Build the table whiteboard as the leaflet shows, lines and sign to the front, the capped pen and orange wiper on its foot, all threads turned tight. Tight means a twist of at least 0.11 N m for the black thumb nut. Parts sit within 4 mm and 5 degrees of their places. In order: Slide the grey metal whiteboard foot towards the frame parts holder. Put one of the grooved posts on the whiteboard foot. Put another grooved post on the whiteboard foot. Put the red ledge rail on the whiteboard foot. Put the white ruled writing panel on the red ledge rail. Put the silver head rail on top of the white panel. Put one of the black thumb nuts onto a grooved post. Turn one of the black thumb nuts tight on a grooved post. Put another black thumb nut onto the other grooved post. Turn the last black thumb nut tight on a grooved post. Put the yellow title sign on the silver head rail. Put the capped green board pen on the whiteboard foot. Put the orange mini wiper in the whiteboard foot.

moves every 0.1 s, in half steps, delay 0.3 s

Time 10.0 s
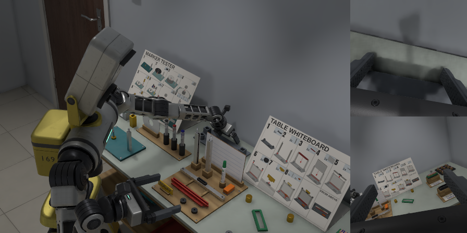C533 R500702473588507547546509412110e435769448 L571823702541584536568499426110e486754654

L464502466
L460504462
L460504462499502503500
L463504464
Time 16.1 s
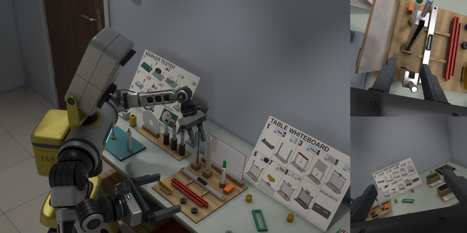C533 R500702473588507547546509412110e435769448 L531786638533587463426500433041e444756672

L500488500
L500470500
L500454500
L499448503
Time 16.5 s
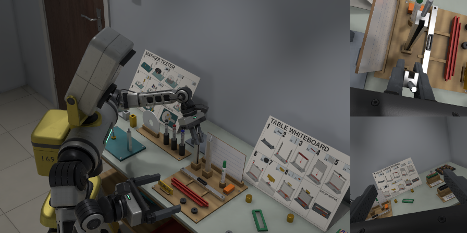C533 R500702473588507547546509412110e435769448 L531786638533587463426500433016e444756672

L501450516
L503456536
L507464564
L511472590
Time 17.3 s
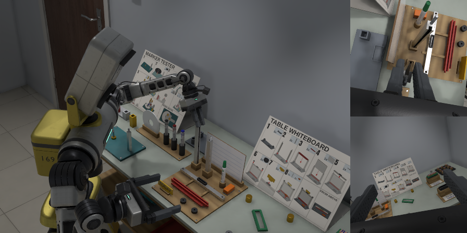C533 R500702473588507547546510412110e435769448 L533769654532586461426498433017e448747677

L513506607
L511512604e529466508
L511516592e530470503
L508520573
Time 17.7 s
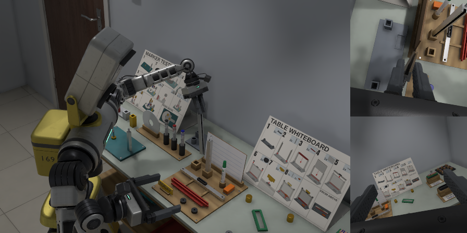C533 R500702473588507547546509412110e435769448 L535769677533587462426499433015e451740679

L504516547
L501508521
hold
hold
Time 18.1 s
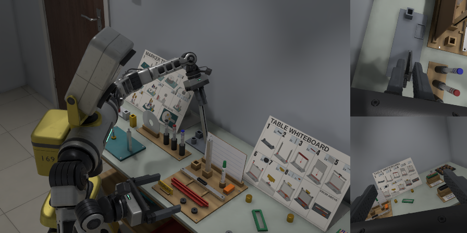C533 R500702473588507547546509412110e435769448 L537772696533587463426499432015e458735680

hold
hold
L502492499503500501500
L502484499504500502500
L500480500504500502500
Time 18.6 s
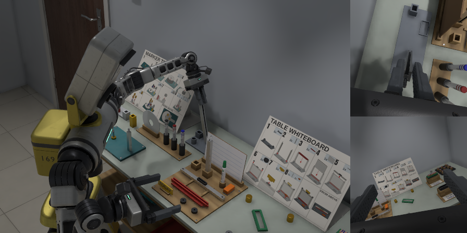C533 R500702473588507547546510412110e435769448 L537772697533587464426500432015e458734680

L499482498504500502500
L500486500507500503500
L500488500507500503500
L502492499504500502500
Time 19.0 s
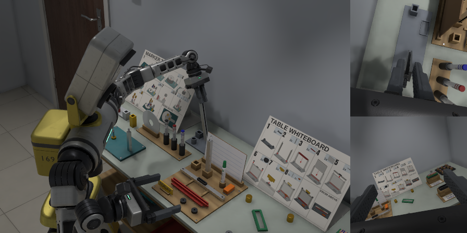C533 R500702473588507547546509412110e435769448 L537769697532588466426501432015e458732680

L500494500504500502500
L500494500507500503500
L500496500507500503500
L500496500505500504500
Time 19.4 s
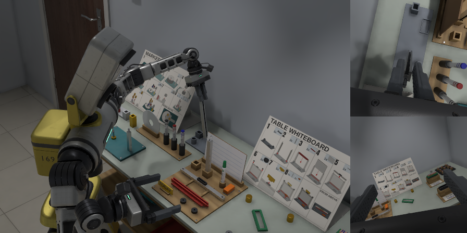C533 R500702473588507547546509412110e435769448 L538767697530590469426502432015e458730681

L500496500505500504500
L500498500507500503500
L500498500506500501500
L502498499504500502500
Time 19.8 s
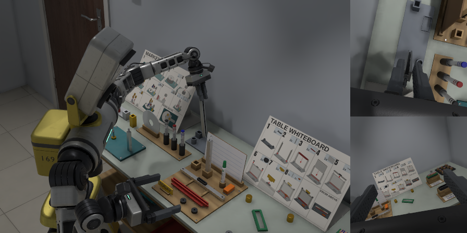C533 R500702473588507547546509412110e435769448 L537766697528592473426503432015e458729681

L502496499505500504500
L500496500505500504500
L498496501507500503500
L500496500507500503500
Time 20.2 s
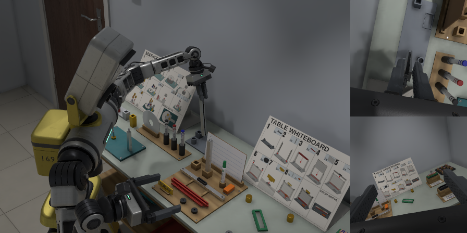C533 R500702473588507547546509412110e435769448 L538766697526594477426504433015e459728681

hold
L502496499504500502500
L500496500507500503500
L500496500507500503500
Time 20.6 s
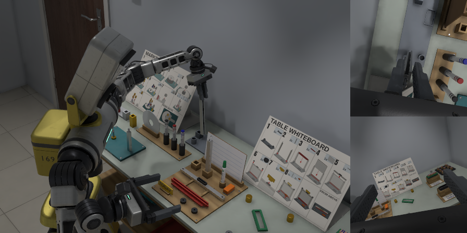C533 R500702473588507547546509412110e435769448 L538765697523595482426505433015e459727681

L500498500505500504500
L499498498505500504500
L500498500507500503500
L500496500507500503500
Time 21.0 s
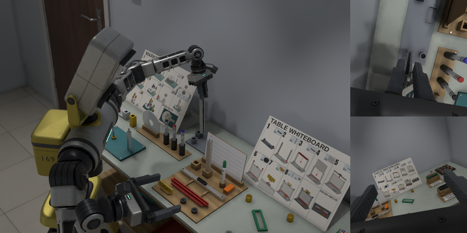C533 R500702473588507547546509412110e435769448 L538764697521597486426506433015e460727681

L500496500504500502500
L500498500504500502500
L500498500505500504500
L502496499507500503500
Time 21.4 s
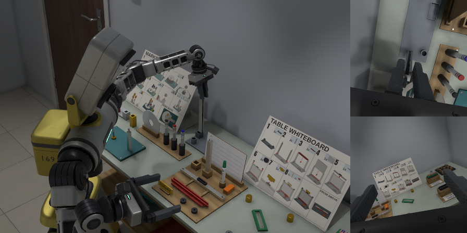C533 R500702473588507547546509412110e435769448 L538764697519598490426507433015e460726681

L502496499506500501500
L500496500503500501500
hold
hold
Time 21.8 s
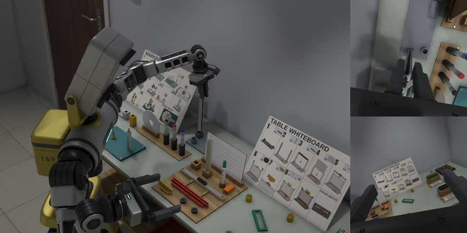C533 R500702473588507547546509412110e435769448 L538763696517598494426508434015e461727680

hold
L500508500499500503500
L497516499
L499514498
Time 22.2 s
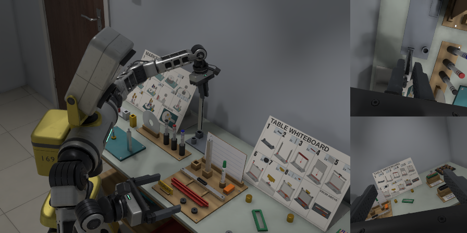C533 R500702473588507547546509412110e435769448 L538763696517598494426509434015e461726680

L500506500
L500504500
L500508500
L500512500
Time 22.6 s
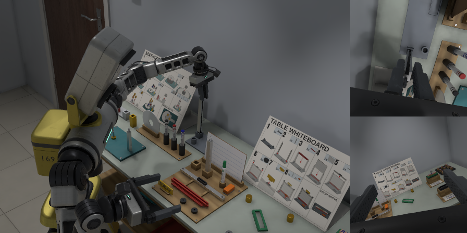C533 R500702473588507547546509412110e435769448 L538766696515599494426508434015e462727680

L500514500
L500510500
hold
hold
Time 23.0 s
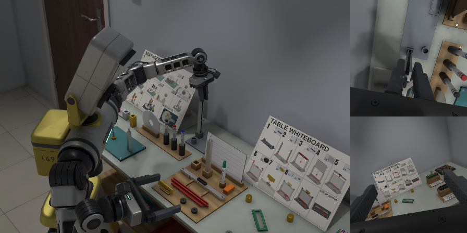C533 R500702473588507547546509412110e435769448 L538768696515599494426508434015e461728680

hold
L500514500
L500528500
L500528500
L500516500
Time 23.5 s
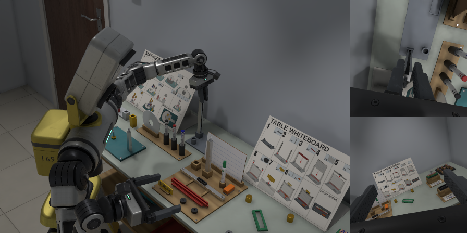C533 R500702473588507547546509412110e435769448 L538769696516599494426508434015e461728680

L500506500
L500502500
hold
hold
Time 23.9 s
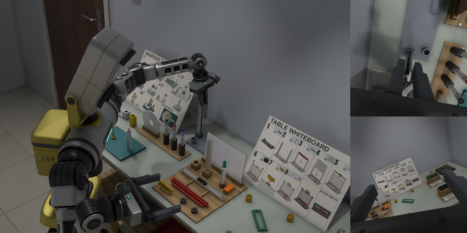C533 R500702473588507547546509412110e435769448 L538774696515599494426508434015e460729680

L500500500500500500525
hold
hold
hold
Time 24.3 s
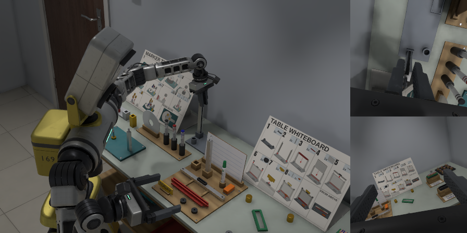C533 R500702473588507547546509412110e435769448 L538774696515599494426508434017e460729680

L500496500
L499484498
L499474491499500498500
L505480466493500497500e494498501
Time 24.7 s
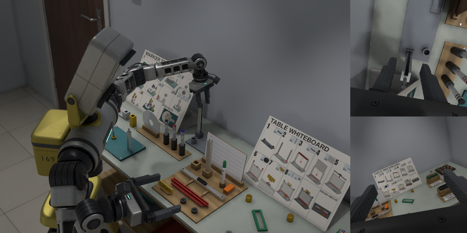C533 R500702473588507547546509412110e435769448 L538774696515599494426508434040e460729680

L511492439489500493500e491508501
L515502411485500491500
L513502393482500490500
L506502385482500490500
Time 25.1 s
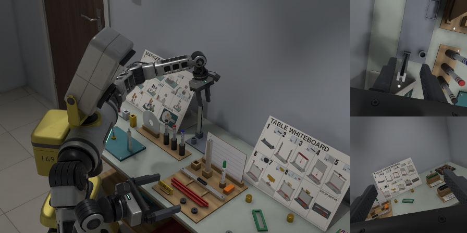C533 R500702473588507547546509412110e435769448 L539770689518598490426507433040e459729681

L499498385482500490500e483532496
L493496387482500490500e487544491
L488494387482502490500
L486496386481502488500
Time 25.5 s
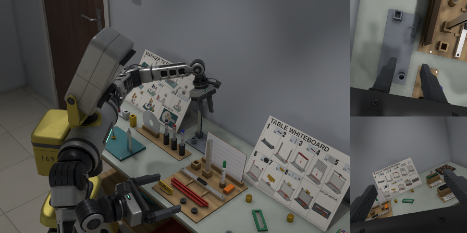C533 R500702473588507547546510412110e435769448 L540770665525594478426504433040e455733681

L486498391482500490500
L493502410487500494500
L500504432
L501502464
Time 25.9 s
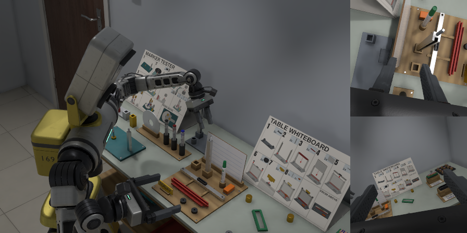C533 R500702473588507547546509412110e435769448 L537769641532588466426501433040e453742678

L501500490
hold
hold
hold
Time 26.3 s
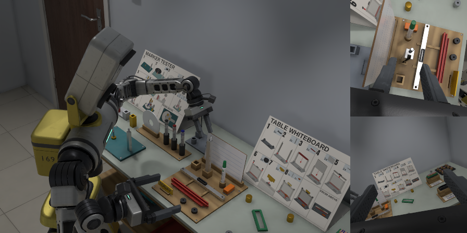C533 R500702473588507547546509412110e435769448 L537770632533587463426500433040e454742678

hold
hold
L506518491499500498500
L514536484
L519546481
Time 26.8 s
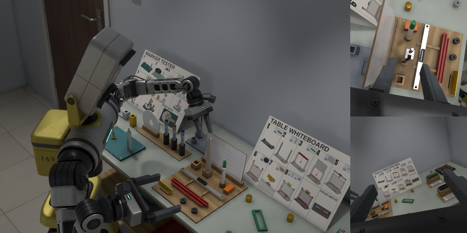C533 R500702473588507547546509412110e435769448 L537770632533587463426500433040e455742678

L519546481
L516544481
L514538482
L510530486
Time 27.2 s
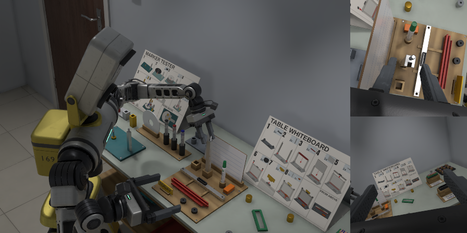C533 R500702473588507547546510412110e435769448 L540779628534587463426500433040e457746675

L509522492
L504512495
hold
L500500500
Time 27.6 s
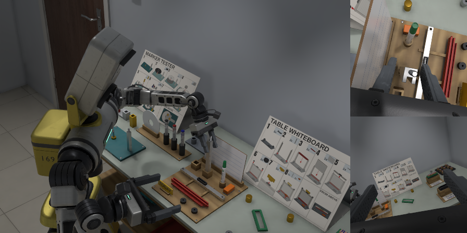C533 R500702473588507547546509412110e435769448 L543785625534586463426500433040e459750673

hold
L500500500500500500460
hold
hold
hold
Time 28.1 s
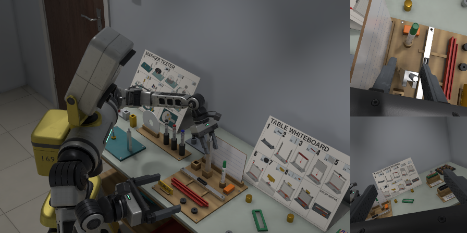C533 R500702473588507547546509412110e435769448 L543786625534586463426500433038e459751673

L500498500
L500482500
L501462502
L501450502e511488503
L501444502
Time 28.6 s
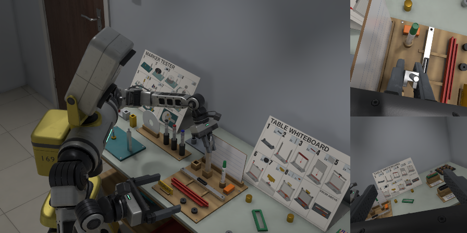C533 R500702473588507547546509412110e435769448 L543786625534586463426500433016e459750673

L504428502
L505412504
L508402509
L512402516
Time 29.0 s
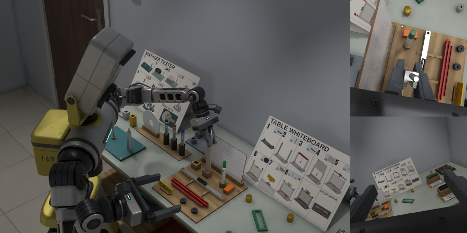C533 R500702473588507547546509412110e435769448 L543774625534586463426500433016e462746674

L522404524
L530412533
L537432541
L545456545500498500500
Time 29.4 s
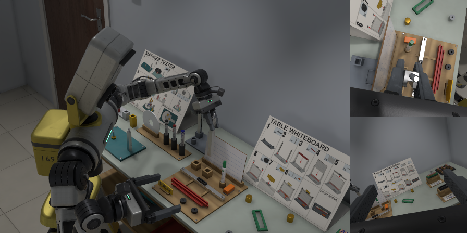C533 R500702473588507547546509412110e435769448 L546753628534587463426500433016e470739674

L553486552
L556514552
L556542552
L556564548
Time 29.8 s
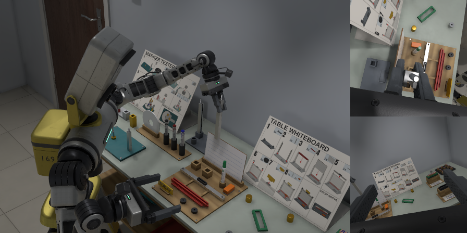C533 R500702473588507547546509412110e435769448 L553741636533587463426499433016e478735671

L551580541
L546590535e512524481
L538594531e511528479
L531592528e511526479
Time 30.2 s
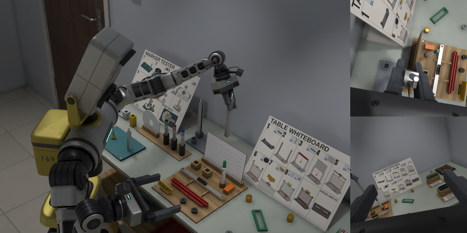C533 R500702473588507547546509412110e435769448 L566751648533586462426499432016e484736667

L523578521502498499500
L515558517
L508532509
L502510503
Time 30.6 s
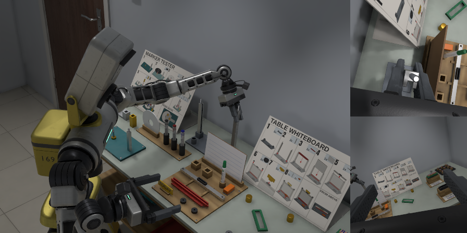C533 R500702473588507547546509412110e435769448 L574768653534586463426499432016e487740663

hold
hold
hold
L500504500
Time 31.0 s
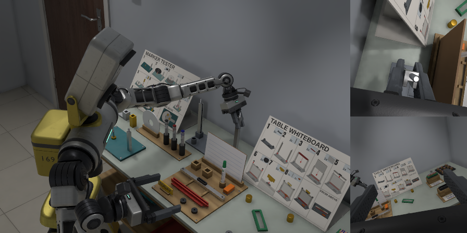C533 R500702473588507547546509412110e435769448 L576776655534587464427500432016e487742661

L502508499
L502512499
L500514500
L500516500
L500514500
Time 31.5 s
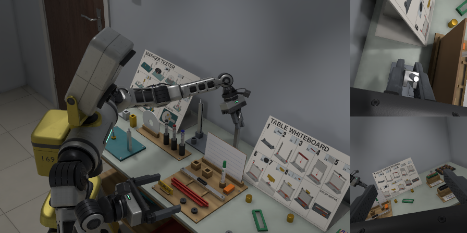C533 R500702473588507547546509412110e435769448 L576777655534587463427500432016e488742661

L500510500499500498500
hold
hold
hold
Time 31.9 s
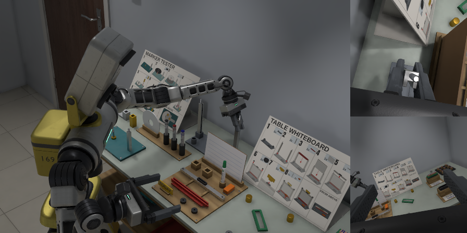C533 R500702473588507547546509412110e435769448 L576780655534587463427500432016e487743661

L500514500
L500528500
L500530500
L502518499
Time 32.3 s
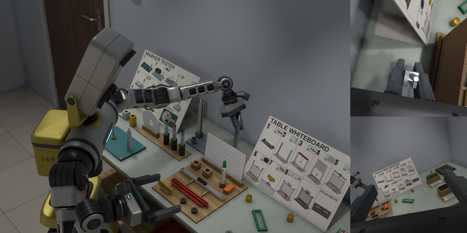C533 R500702473588507547546510412110e435769448 L576781655535586463427500432016e487744661

hold
hold
hold
L500502500500500500526
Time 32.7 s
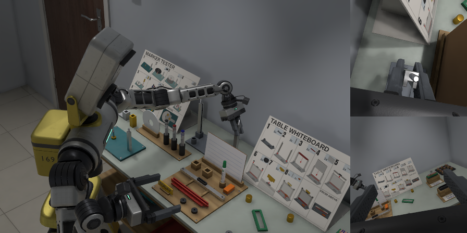C533 R500702473588507547546509412110e435769448 L576785655535586463427500432016e487745660

hold
L500500500
hold
L494488506
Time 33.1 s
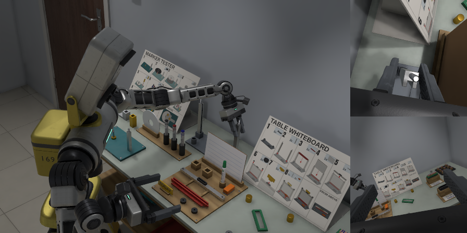C533 R500702473588507547546509412110e435769448 L576786655534586463427500432042e487745660

L488468515
L478448521
L471436525
L462436522
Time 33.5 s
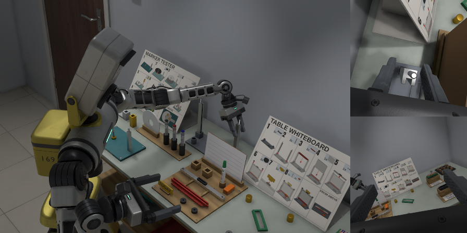C533 R500702473588507547546510412110e435769448 L575783657534586463427500432042e486744662

L455440514
L448456497
L447478476501500502500e450502526
L446504451502502503500e448508523
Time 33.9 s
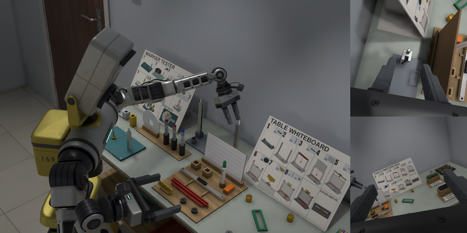C533 R500702473588507547546509412110e435769448 L567769661535586464427500432042e479740669

L444524429502502503500e447506521
L447536415503500505500
L452540412503500505500
L456544410503502505500
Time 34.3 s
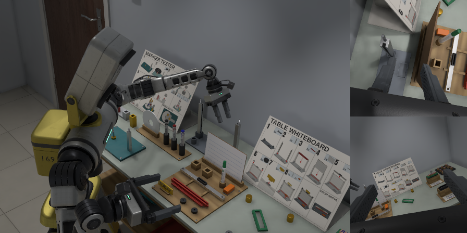C533 R500702473588507547546510412110e435769448 L555769652533588465427500432042e467740675

L456542410502502503500
L457542409502500503500
L457542409504500502500
L457542409505502504500e508542479
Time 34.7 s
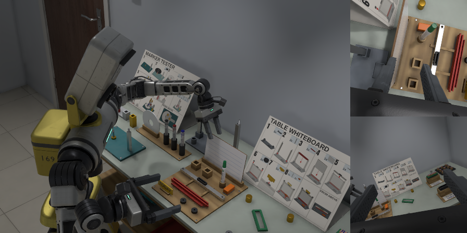C533 R500702473588507547546510412110e435769449 L545778632530590467426500432042e462743676

L457540409503502505500
L456538410503500505500
L452538412505500504500
L454534423
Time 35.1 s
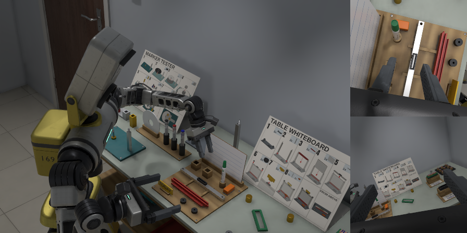C533 R500702473588507547546509412110e435769448 L535787613528591470426500433042e463751671

L458528441
L468520464
L486510485
hold
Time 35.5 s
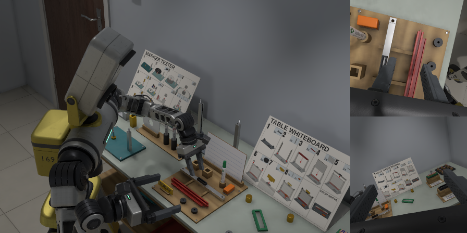C533 R500702473588507547546509412110e435769448 L525794596526592472426501433042e465759665

hold
hold
hold
L499518498501500502500
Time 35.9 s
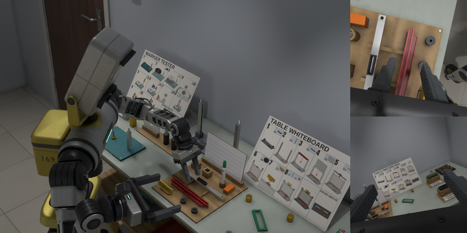C533 R500702473588507547546509412110e435769448 L523795594526592472426500433042e465760664

L498538497
L498548497
L496550498
L498550497
L498552497
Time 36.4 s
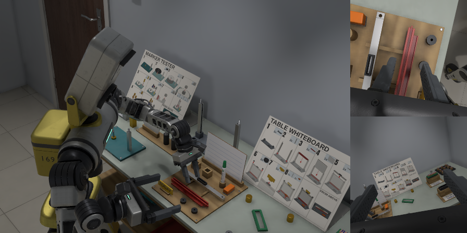C533 R500702473588507547546510412110e435769448 L523799594525593472426500433042e464761663

L499552498
L500550500
L500542500
L498532501
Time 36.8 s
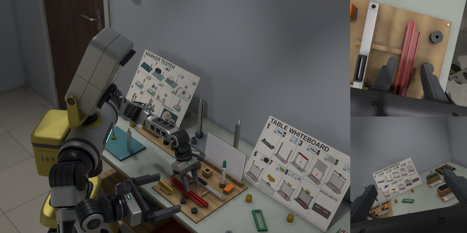C533 R500702473588507547546510412110e435769448 L523812593525593472426500433042e460765662

L500518500
hold
hold
L500498500
